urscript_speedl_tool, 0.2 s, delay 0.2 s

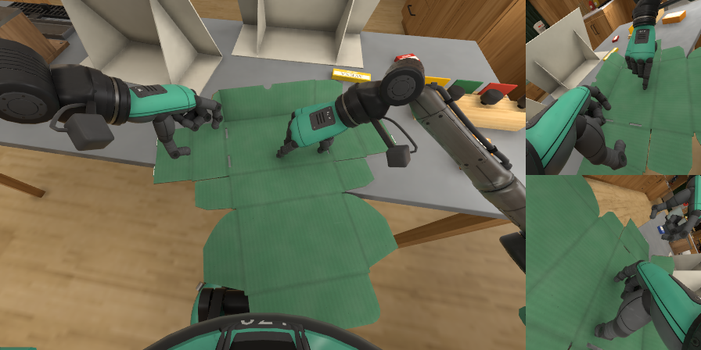R 86 378 258, -4 98 22, -99 0 -14, 56, tips 15 -2 124, 15 95 126, 6 44 74, -10 41 66, -21 39 60. L -114 302 234, 22 97 0, -69 16 -71, 37, tips 15 -11 112, 15 -83 113, 6 -44 74, -10 -40 66, -21 -39 60. Base. Head 0 47. Camera 394, 0 89 47, 100 0 0

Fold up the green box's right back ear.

speedl(in_tool([0.000, 0.000, 0.000, 0.00, 0.00, 0.00]), a=5) # right
rq_move(145) # right
set_thumb([0.000, 0.000, 0.000]) # right
set_index([0.000, 0.000, 0.000]) # right
set_middle([0.000, 0.000, 0.000]) # right
set_ring([0.000, 0.000, 0.000]) # right
set_little([0.000, 0.000, 0.000]) # right
speedl(in_tool([0.080, 0.111, 0.088, 0.24, 0.31, 0.89]), a=5) # left
rq_move(157) # left
set_thumb([0.000, 0.000, 0.000]) # left
set_index([0.000, 0.000, 0.000]) # left
set_middle([0.000, 0.000, 0.000]) # left
set_ring([0.000, 0.000, 0.000]) # left
set_little([0.000, 0.000, 0.000]) # left
set_base([0.000, 0.000, 0.00])
set_head([0.00, 0.00])
